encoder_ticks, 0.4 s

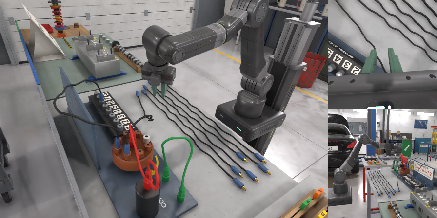R joints -7 41 54 -9 97 -34, 624 -34 162, -19 -18 -96, -66 75 -1, 23. Torso joints 337. Base. Camera 1021 575 590, -47 -68 -57, -84 53 6
1971,2519,2664,1944,3150,1657,23,337,0,0,2048

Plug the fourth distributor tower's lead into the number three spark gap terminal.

2015,2587,2756,1686,3085,1433,23,337,0,0,2048
